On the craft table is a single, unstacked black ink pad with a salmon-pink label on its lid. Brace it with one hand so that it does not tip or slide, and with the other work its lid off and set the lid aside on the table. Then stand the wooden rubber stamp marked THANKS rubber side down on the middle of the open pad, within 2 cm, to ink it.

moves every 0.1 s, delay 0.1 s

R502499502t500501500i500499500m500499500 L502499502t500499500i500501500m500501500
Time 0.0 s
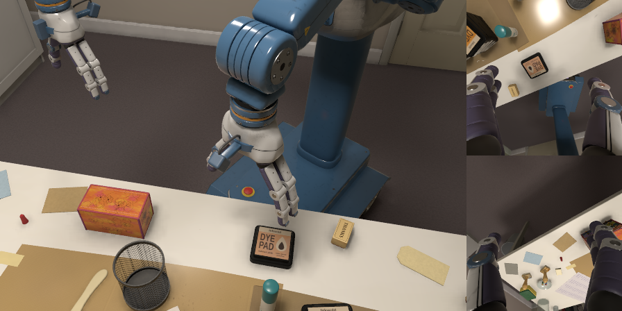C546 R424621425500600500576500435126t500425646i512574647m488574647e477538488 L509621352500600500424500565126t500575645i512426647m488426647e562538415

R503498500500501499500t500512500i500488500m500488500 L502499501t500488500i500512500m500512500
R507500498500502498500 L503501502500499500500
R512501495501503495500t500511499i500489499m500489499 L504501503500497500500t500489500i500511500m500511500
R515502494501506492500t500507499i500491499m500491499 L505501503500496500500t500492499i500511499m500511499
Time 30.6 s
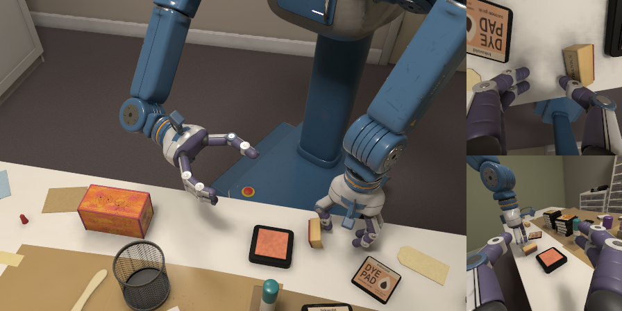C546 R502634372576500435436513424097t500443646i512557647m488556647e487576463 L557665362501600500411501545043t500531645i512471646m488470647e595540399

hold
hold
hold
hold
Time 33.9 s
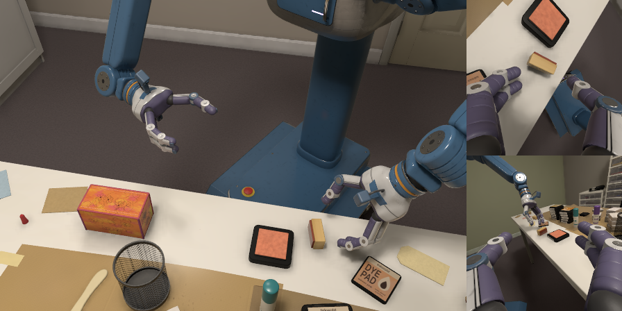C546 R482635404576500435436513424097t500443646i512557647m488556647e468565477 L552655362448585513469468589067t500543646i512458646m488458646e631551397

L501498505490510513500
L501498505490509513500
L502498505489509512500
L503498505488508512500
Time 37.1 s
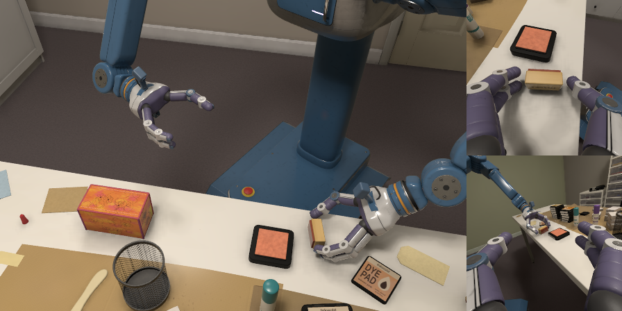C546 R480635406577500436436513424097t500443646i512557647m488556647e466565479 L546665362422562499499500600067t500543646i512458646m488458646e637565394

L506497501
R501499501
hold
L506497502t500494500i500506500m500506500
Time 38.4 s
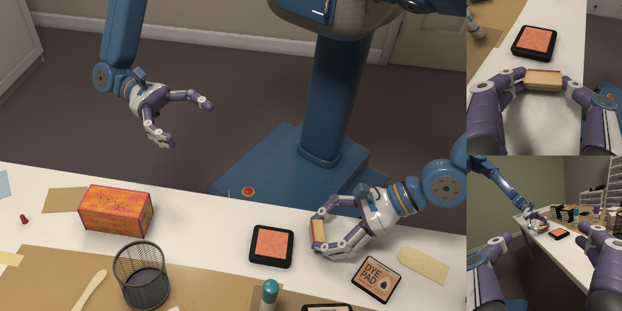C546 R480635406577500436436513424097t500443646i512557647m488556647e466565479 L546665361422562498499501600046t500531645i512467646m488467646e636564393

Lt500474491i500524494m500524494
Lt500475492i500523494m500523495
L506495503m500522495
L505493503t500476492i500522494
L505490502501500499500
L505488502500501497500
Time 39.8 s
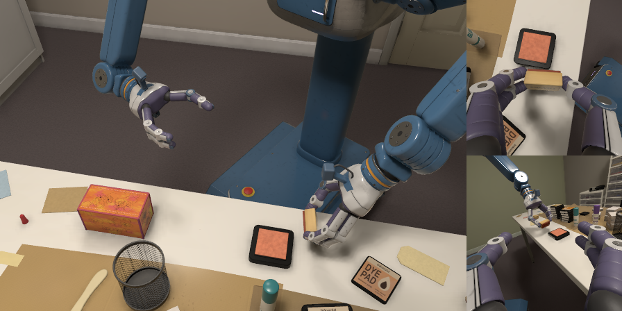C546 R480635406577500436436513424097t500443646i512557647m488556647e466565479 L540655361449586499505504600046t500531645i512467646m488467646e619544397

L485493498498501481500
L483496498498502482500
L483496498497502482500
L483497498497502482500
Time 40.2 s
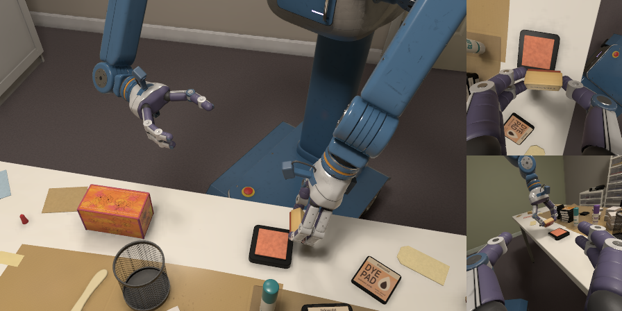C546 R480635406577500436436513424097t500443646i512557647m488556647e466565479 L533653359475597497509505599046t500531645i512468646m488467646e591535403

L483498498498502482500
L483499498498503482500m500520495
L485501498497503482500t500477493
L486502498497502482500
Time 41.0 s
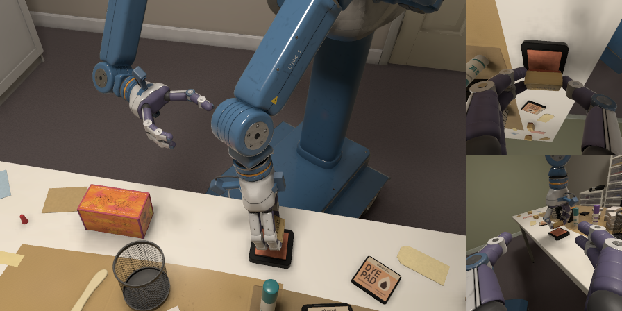C546 R480635406577500436436513424097t500443646i512557647m488556647e466565479 L521655357529595490519504598047t500531645i512468646m488467646e553549414

L498508502497503482500
L500508503498502483500
L501506503498502486500
L502505504498502489500
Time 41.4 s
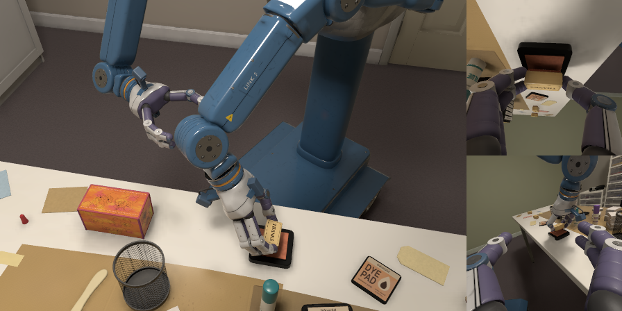C546 R480635406577500436436513424097t500443646i512557647m488556647e466565479 L520659357552584486523502597047t500531645i512468646m488467646e544564415

L503503504499501493500
L504502504
L506503505500501498500
L506504505
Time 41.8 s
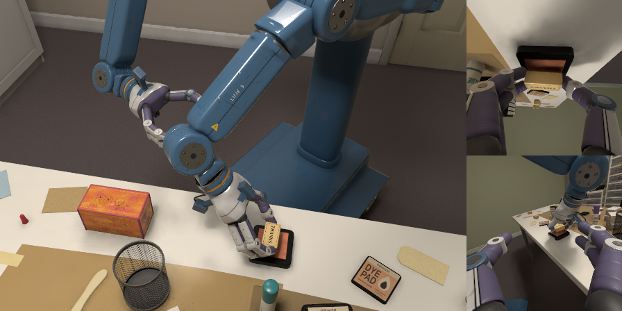C546 R480635406577500436436513424097t500443646i512557647m488556647e466565479 L520660357559579484524502597047t500531645i512468646m488467646e542573415

L506503505
L506502506
L506502506501500499500
hold
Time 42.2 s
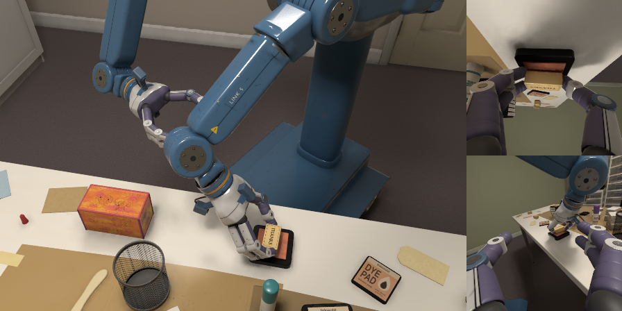C546 R480635406577500436436513424097t500443646i512557647m488556647e466565479 L520662357560578483525501597047t500531645i512468646m488467646e541574415

hold
L507500506
hold
hold
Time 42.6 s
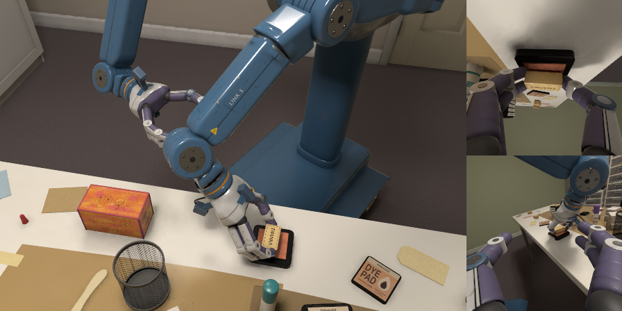C546 R480635406577500436436513424097t500443646i512557647m488556647e466565479 L520662357560578484525501597047t500531645i512468646m488467646e541575415

hold
hold
L506501506
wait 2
Lt500483496i500516497m500516497
Lt500494499i500505499m500505499
Lt500501500i500499500m500499500
Lt500503500i500497500m500497500
L507501506t500504500i500495500m500495500
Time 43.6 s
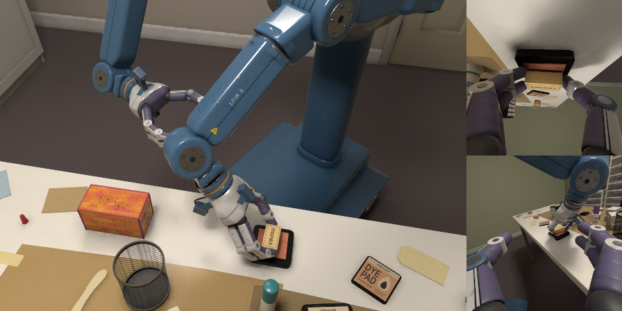C546 R480635406577500436436513424097t500443646i512557647m488556647e466565479 L520662357560578484525501597050t500533645i512467646m488466647e541575415

Lt500517500i500483500m500483500
Li500481500m500486500
Lt500511500i500481499m500490500
Li500495500m500498500
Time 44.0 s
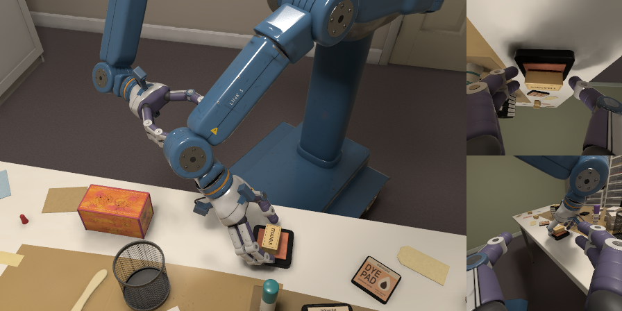C546 R480635406577500436436513424097t500443646i512557647m488556647e466565479 L520662357560578484525501597079t500548646i512451647m488453647e541575415

Li500502500
Li500505500
Li500504500
hold
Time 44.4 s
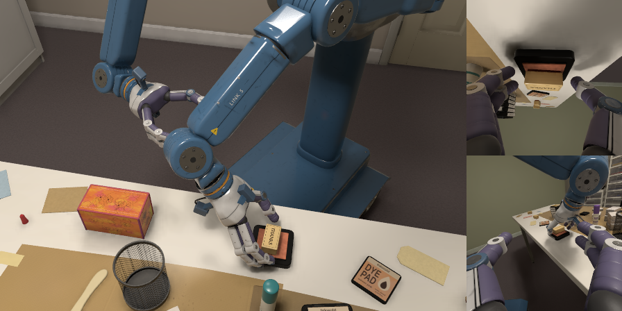C546 R480635406577500436436513424097t500443646i512557647m488556647e466565479 L520662357560578484525501597080t500549646i512451646m488452647e541575415

L506500506
L506497506
L505486506
L505472506500500500500
L506458508
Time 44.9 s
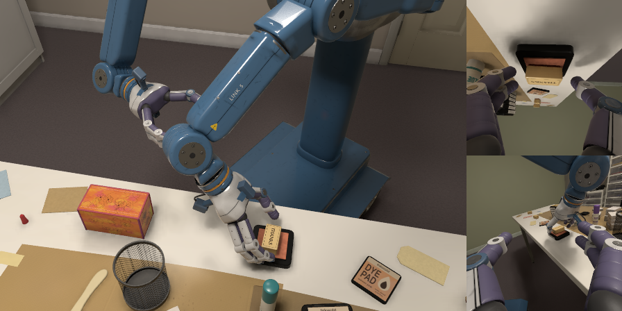C546 R480635406577500436436513424097t500443646i512557647m488556647e466565479 L520658357560578484525501597080t500549646i512451647m488452647e542573415

L509451511
L511457513
L510468512
L505482507
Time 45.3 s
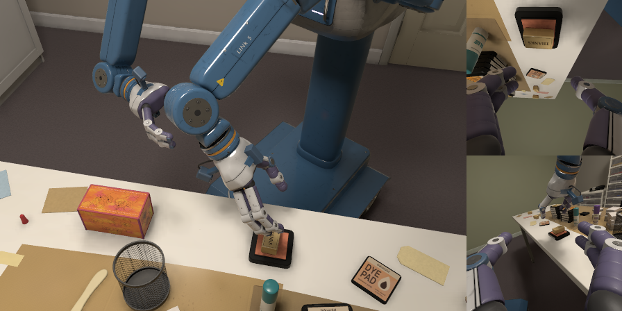C546 R480635406577500436436513424097t500443646i512557647m488556647e466565479 L523640360560578484525501597080t500549646i512451647m488452647e544556420

L502494504
hold
L502499502
hold
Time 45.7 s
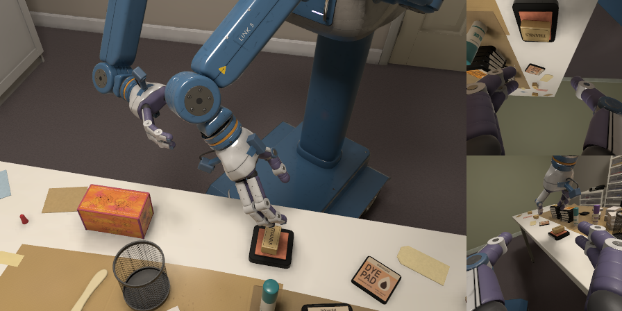C546 R480635406577500436436513424097t500443646i512557647m488556647e466565479 L523637361560578484524501597080t500549646i512451647m488452647e544552422

hold
hold
hold
hold
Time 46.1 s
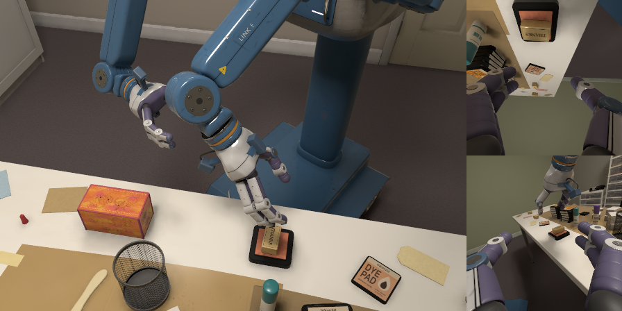C546 R480635406577500436436513424097t500443646i512557647m488556647e466565479 L523637361560578484524501597080t500549646i512451647m488452647e544553422

hold
hold
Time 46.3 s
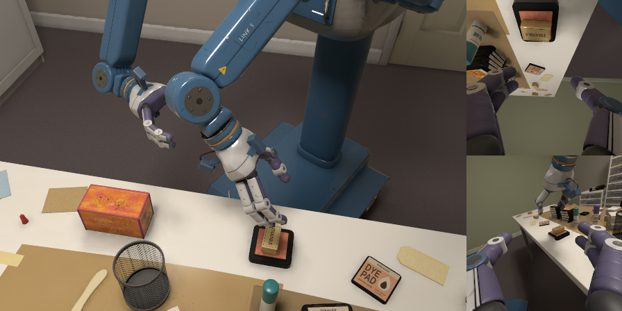C546 R480635406577500436436513424097t500443646i512557647m488556647e466565479 L523637361560578484524501597080t500549646i512451647m488452647e544553422

hold
hold
hold
hold
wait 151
done
